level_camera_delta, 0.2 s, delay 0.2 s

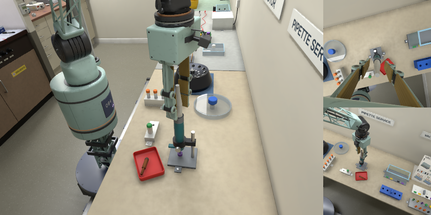R 19 382 503, 0 100 0, -55 0 -84, 60. Base. Camera 622, -5 61 79, 100 8 0

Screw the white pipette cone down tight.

R500408500500500500500
